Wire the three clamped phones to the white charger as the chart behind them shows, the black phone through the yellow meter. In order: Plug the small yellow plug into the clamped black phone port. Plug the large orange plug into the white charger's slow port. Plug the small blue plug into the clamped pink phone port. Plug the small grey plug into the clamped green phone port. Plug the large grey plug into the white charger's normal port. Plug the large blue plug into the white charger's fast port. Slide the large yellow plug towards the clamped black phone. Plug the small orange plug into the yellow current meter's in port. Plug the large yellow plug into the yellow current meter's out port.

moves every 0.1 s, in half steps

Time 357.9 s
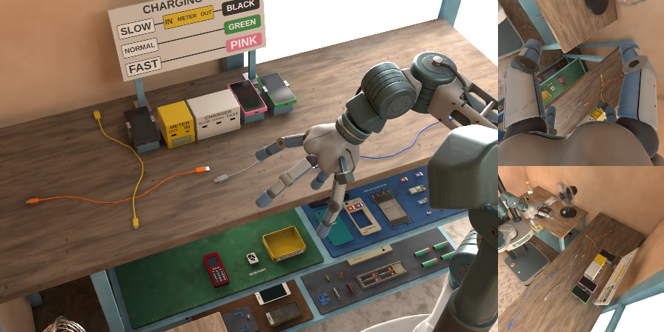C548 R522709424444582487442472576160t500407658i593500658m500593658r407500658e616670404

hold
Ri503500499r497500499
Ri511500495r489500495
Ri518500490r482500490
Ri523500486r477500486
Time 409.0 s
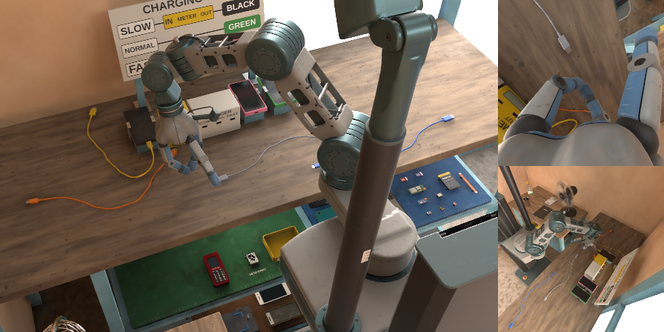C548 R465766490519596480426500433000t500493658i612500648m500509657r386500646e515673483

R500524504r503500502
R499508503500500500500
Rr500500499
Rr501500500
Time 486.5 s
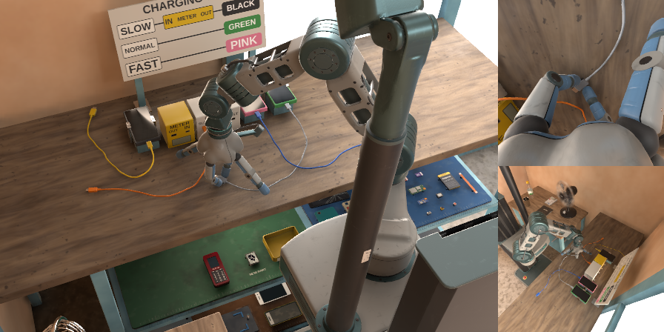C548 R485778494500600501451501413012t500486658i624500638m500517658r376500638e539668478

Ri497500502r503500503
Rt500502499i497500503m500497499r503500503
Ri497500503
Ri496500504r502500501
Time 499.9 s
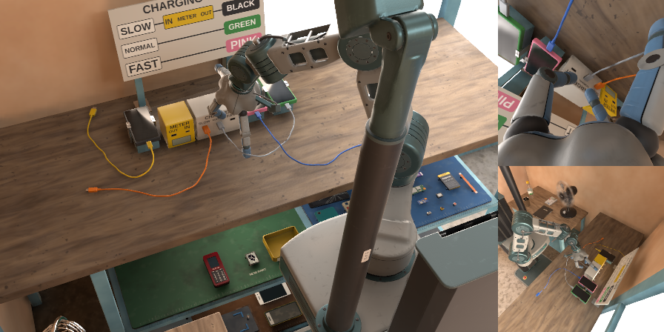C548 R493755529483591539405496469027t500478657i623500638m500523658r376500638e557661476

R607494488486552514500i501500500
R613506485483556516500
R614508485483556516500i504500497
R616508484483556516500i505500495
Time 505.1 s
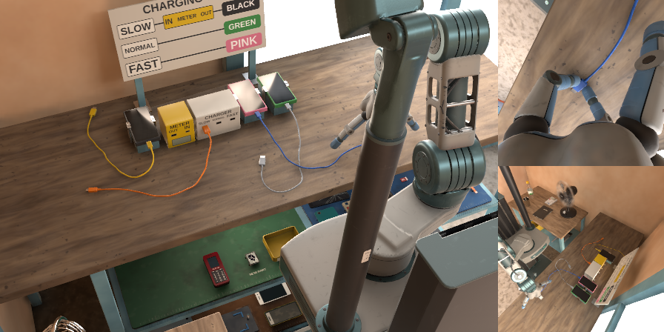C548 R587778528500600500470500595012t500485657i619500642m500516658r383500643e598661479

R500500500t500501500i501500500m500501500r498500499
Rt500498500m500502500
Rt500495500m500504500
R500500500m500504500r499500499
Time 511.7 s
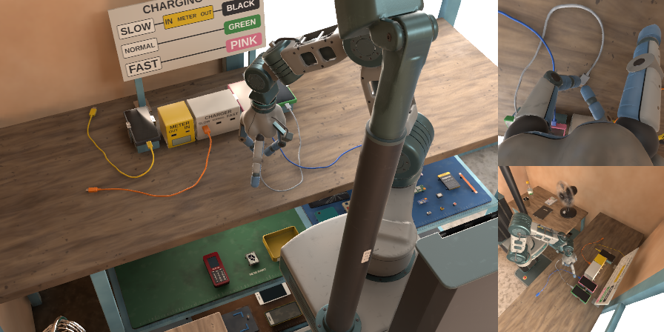C548 R510769510500600506401499513006t500487657i614500646m500512656r386500647e560661479

R493466516514452499500i501500499r502500501
R495474515511460500500t500503501i510500492m500499502r489500491
R497488510m500499502
Rt500503501m500498501
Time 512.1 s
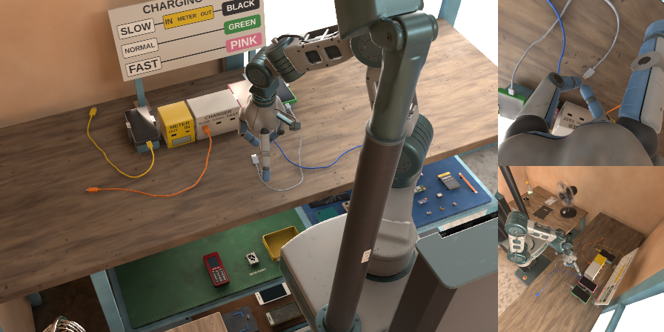C548 R509765512498599512400499491002t500490657i622500640m500511657r378500640e563659477

Rt500504500m500496500
R500500500500500500500t500504500m500495500
R508498488501494502500t500502500m500497500
R519494473503488503500t500504498i499500501m500495497r502500502
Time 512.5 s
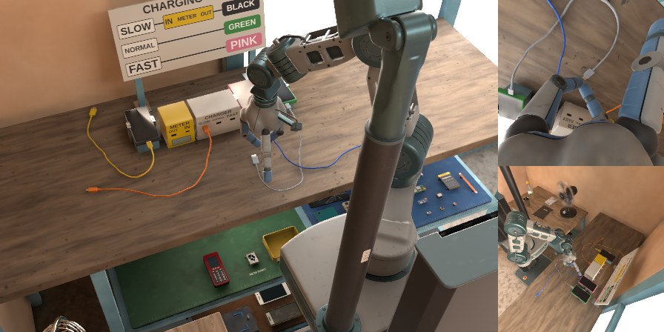C548 R510765511497599513401498488000t500492658i624500639m500509658r376500638e564659476

R534490450503480503500t500505498i497500503m500494497r506500505
R544488433501474504500i495500504r506500505
R551486424494468500500i495500504r505500504
R554486420480466493500i496500503r506500505
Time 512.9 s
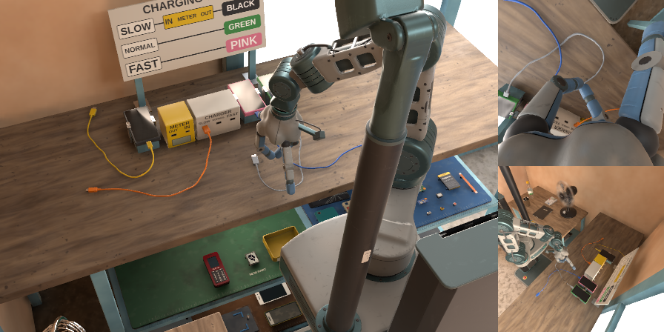C548 R520762497493599510405497469000t500493658i618500643m500509658r382500643e577656469

R553486421466466484500i494500504r506500505
R548488427456468475500i494500505
R538500444457472472500t500503498r501500500
R526520464463480478500i497500502m500495497r497500498
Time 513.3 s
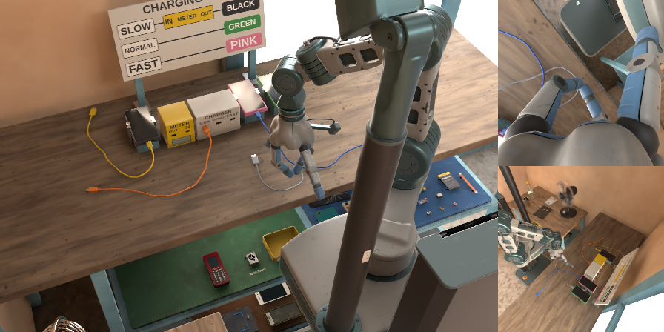C548 R529761483510598484414500450000t500493658i613500647m500509658r387500647e579656470

R514534481477488485500i501500499r498500498
R504538499r501500501
R500528504t500503498i499500500r501500501
R500514504r502500501
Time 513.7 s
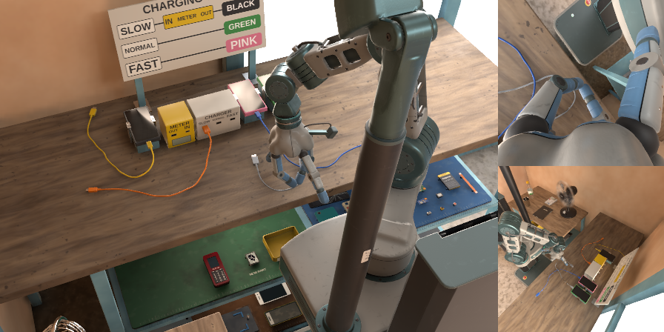C548 R530768482515596477415500447000t500493657i613500647m500509658r386500647e571658474

Rr498500499
R500500500500500500500t500502498
Rm500496497r501500500
Rr499500499
Rr500500499
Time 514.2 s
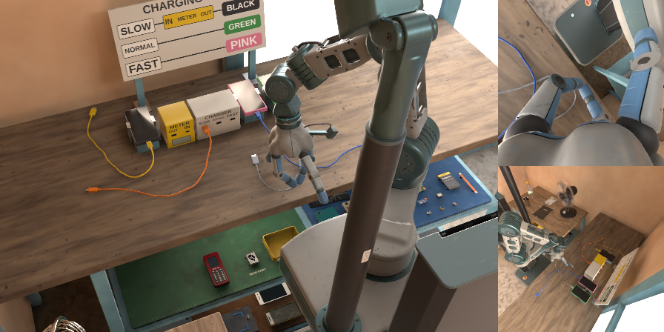C548 R530768482515596477415500447000t500493657i611500648m500508657r386500646e570658475

Rr503500502
hold
R499504503t500502499r503500502
R495516509498500501500
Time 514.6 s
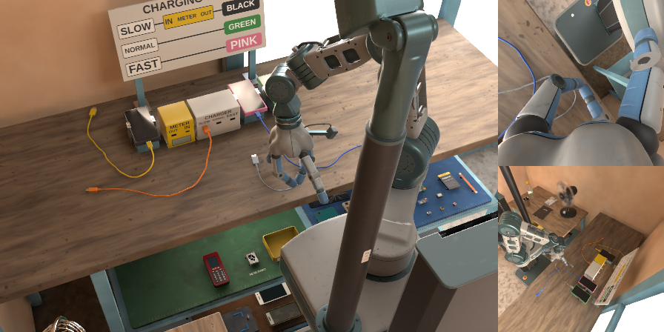C548 R530768482515596477415500447000t500493657i611500648m500508657r388500648e570658475

R487526510m500497498
R475524503
R467516492
R461508483500500500500
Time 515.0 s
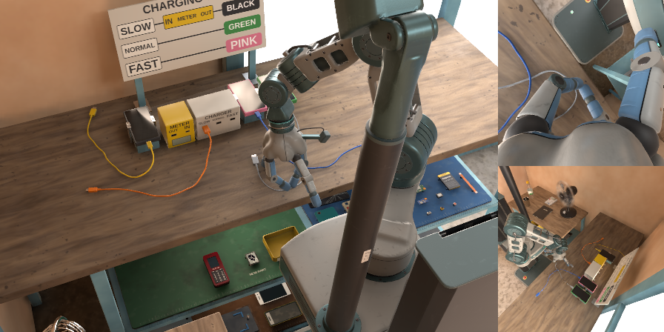C548 R526773482515596476415500447000t500493657i611500648m500509656r389500648e564660478

R460502479
R458500476
R458500476
R460500475
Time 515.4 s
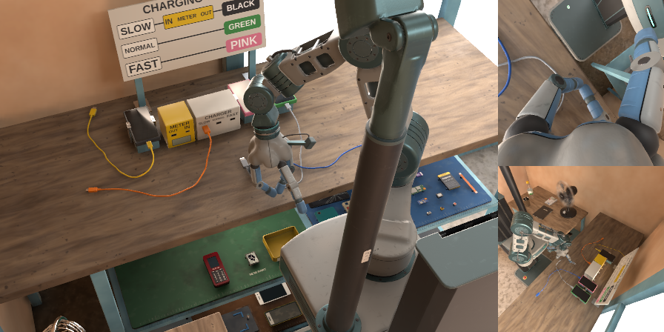C548 R517773478515596476415500447000t500493657i611500648m500509656r389500648e557661478

R461500472t500503499m500496498
R460500471
R464494475m500495499
R473480487t500503499
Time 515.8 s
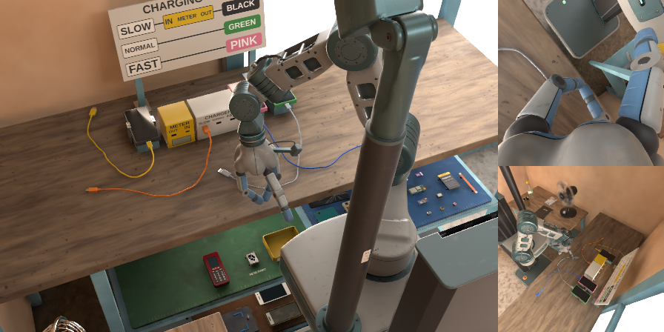C548 R509773472515596476415500447000t500493657i611500648m500509657r389500648e551662477

R481466497
R491460504t500504499m500495498
R494462507m500494497
R498476505
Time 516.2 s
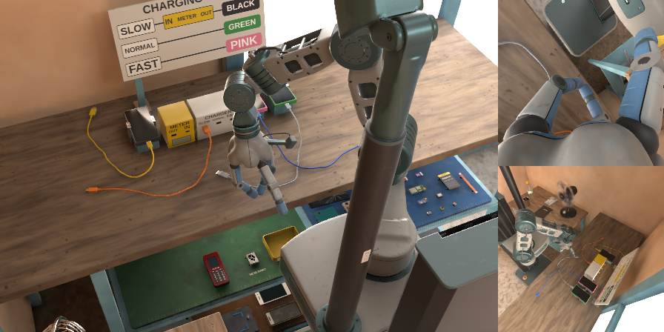C548 R506765472514596476415499447000t500493658i611500648m500509658r389500648e553660476

Rm500495497
hold
Rt500503498
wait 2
R494498517503492503500
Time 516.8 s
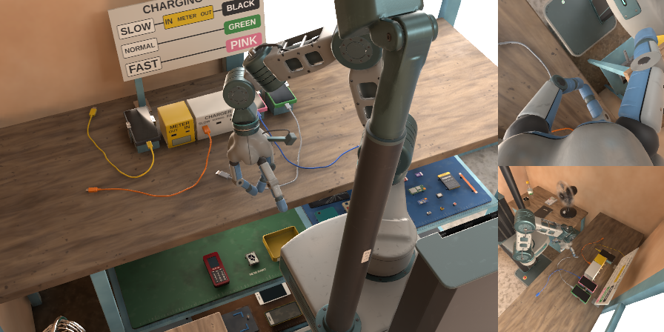C548 R506764473515596476415499447000t500493657i611500648m500509657r389500648e554660476

R487496537507480508500t500500499i502500499m500498498r498500499
R479492560513468512500t500492500i506500496m500506500r493500495
R476490576517460517500t500485500i509500493m500514500r490500492
R473488584518456519500t500485500i510500492m500514500r490500492
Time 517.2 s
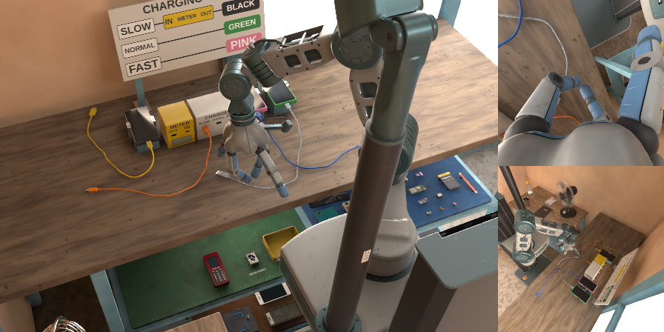C548 R502763484510598486428498431008t500486657i616500645m500513657r383500644e554660476

R471490585520456518500i508500494m500510500r493500494
R472498571517462517500
R473508552513472512500t500499500i502500498r498500498
R476518527509484507500
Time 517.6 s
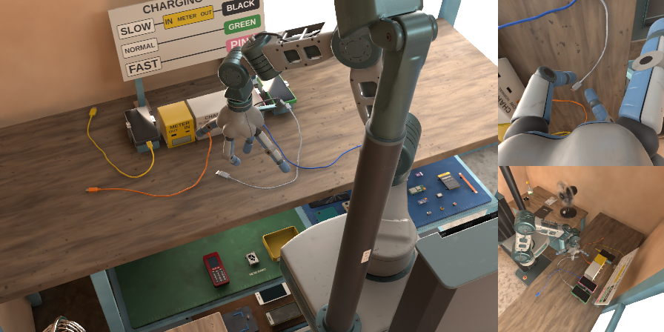C548 R497762499501600498449499414028t500476657i624500638m500523657r377500638e554661478

R480524508t500501500m500499500
R488516498
hold
hold
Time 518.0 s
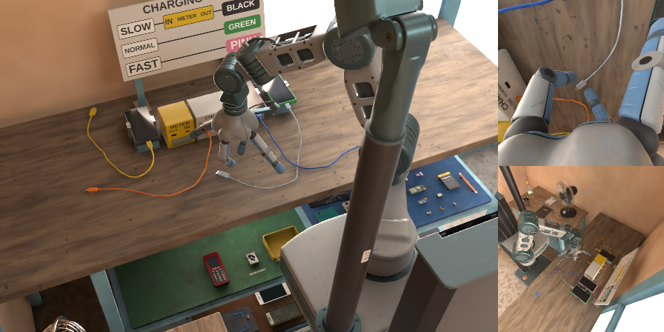C548 R494766500500600500452500412026t500477657i624500638m500522657r376500638e551662478

hold
hold
R492512497e493512503
R483524494
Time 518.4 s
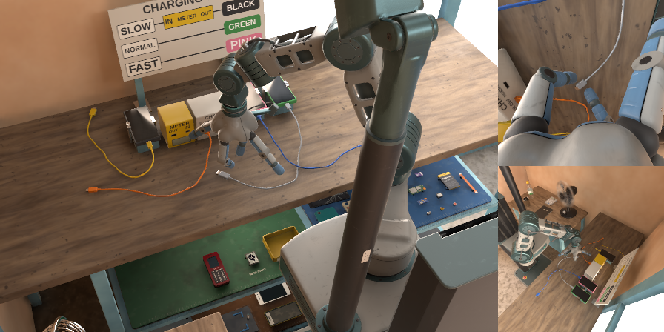C548 R493767499500600500451500413026t500477657i624500638m500522657r376500638e550663478

R477534492
R473536491
R475536491
R480534493
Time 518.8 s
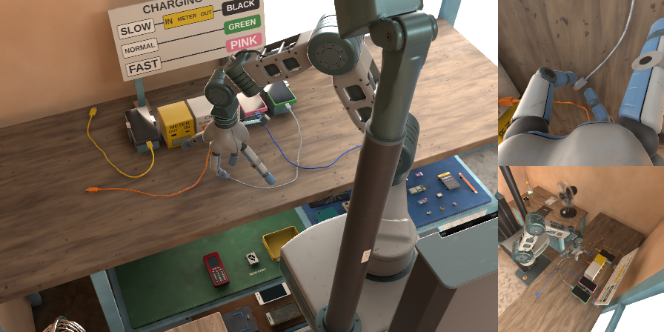C548 R488775498500600500451500413026t500477657i624500638m500522657r376500638e543666479

R487528494
R495522498
R497512499
R500504500498500501500
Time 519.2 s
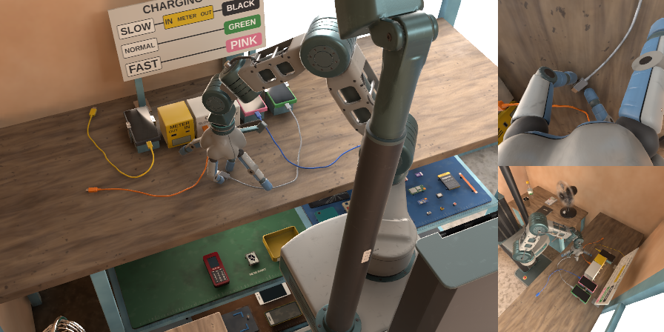C548 R486778497500600500451500413025t500477657i624500638m500522657r376500638e540668480

hold
hold
Rt500500501
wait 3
Rt500505500m500496500
hold
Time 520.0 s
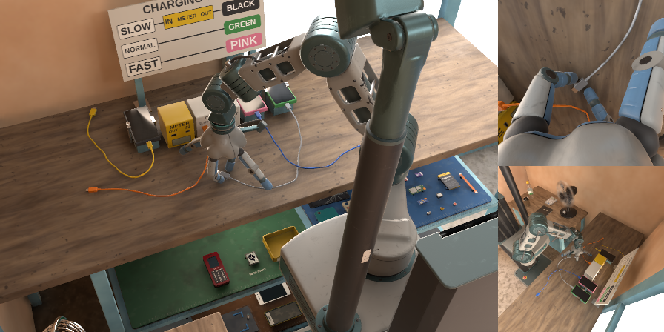C548 R486778497500600500451500413021t500480658i624500638m500521657r376500638e540668480

Rt500506500
Rt500506500m500496501
Rt500505500m500496501
Rt500506500m500495500
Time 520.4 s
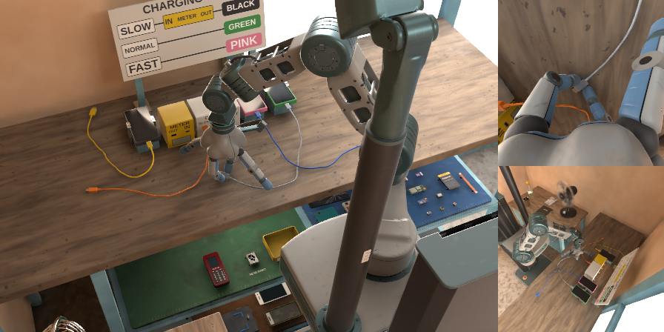C548 R486778497500600500451500413012t500486658i624500638m500517658r376500638e540668480

Rt500502498i499500501m500497498r501500501
Rt500502498i498500502r502500502
Ri497500503r503500503
Rr503500503
Ri498500502r504500504
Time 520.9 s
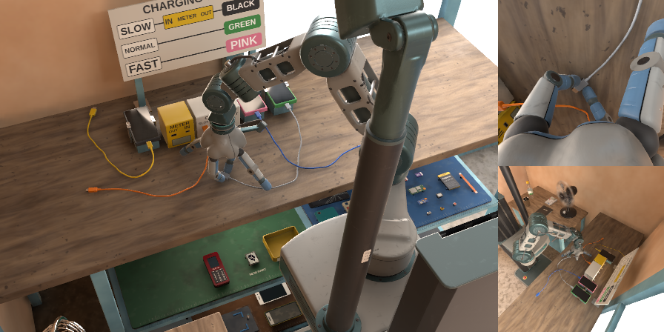C548 R486778497500600500451500413012t500486657i622500640m500517657r379500640e540668480

hold
hold
R500486500i499500501m500496498
R501468504501500502500t500503499i498500502
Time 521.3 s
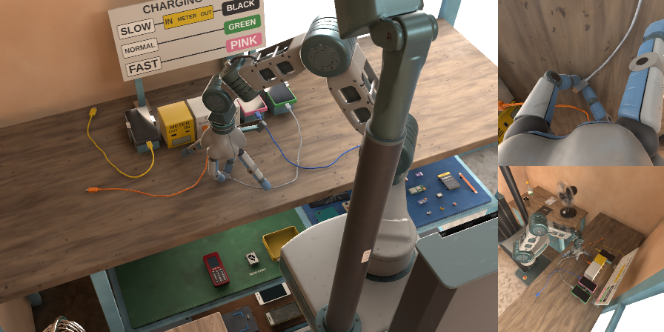C548 R486777497500600500451500413012t500486657i620500641m500517657r382500643e540668480

R511452523506500510500
R524446544511502517500i498500502r501500501
R533446560513502521500
R535452566511500522500
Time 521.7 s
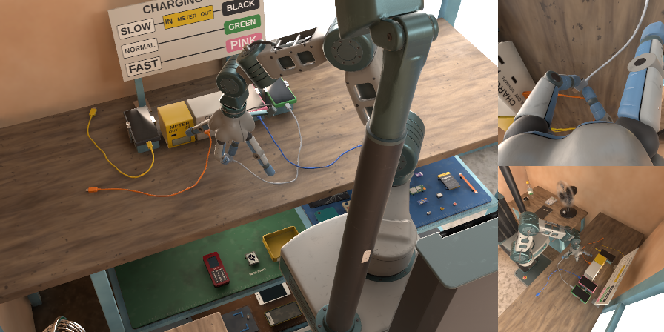C548 R490767505490599506451500413012t500486657i618500643m500517657r382500644e553663479

R533460573510496520500
R534464575509494518500
R535468577509492518500
R535470577508492516500
